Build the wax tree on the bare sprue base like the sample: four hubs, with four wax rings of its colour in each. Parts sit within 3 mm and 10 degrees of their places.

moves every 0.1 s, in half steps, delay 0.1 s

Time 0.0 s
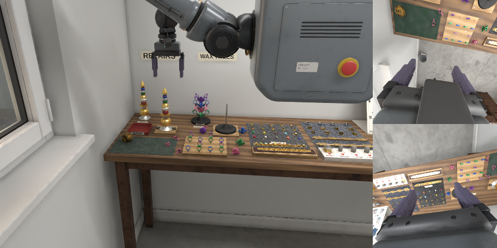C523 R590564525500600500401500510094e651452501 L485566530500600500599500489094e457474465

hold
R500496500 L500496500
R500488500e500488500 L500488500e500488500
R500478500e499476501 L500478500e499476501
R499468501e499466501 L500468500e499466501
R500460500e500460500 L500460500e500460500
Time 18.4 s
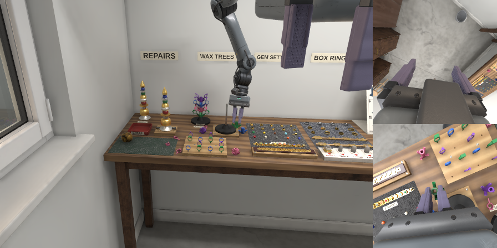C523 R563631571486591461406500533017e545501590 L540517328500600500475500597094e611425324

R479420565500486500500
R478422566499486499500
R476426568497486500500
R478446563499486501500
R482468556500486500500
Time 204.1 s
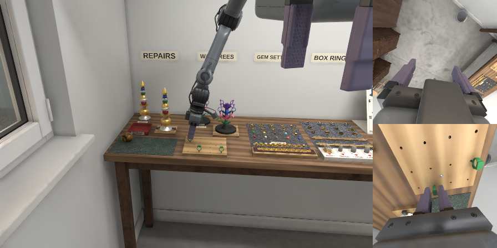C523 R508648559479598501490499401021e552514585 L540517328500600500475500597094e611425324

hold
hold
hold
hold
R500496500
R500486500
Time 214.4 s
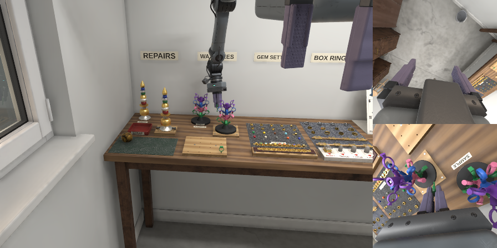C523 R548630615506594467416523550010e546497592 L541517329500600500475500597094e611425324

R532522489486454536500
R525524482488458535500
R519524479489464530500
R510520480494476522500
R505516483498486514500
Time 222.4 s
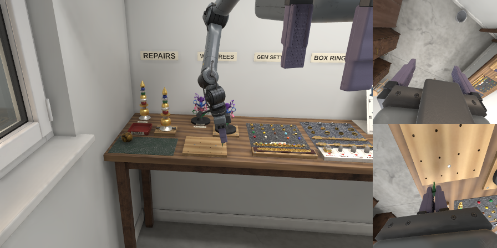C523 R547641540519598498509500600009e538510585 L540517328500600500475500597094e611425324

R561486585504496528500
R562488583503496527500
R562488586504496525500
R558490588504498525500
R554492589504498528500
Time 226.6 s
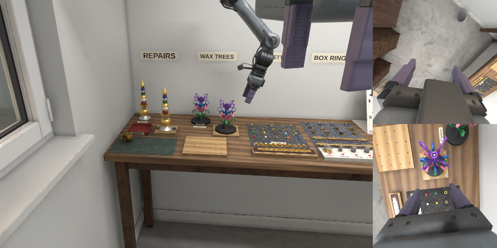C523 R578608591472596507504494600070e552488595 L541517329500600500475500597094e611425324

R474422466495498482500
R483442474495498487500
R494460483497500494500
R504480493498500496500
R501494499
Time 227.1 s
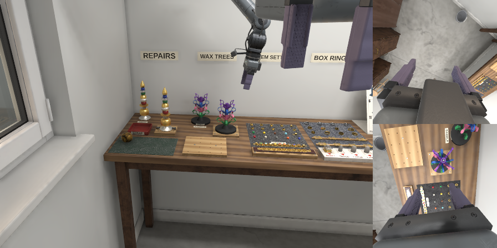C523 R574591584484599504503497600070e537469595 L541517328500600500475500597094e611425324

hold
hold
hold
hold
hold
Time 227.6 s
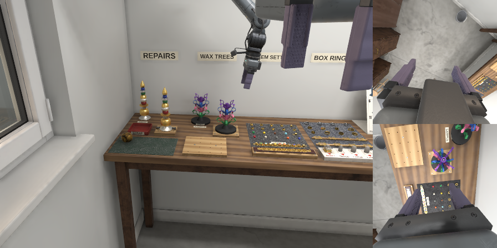C523 R574591584484599503503497600070e536468595 L540517328500600500475500597094e611425324

hold
hold
hold
hold
hold
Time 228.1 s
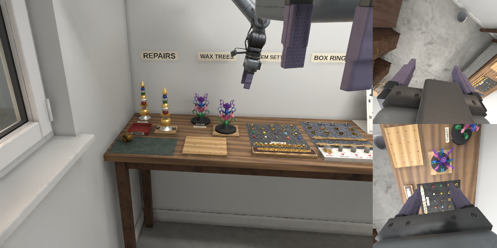C523 R574591584484599503503497600070e536468595 L540517328500600500475500597094e611425324

done
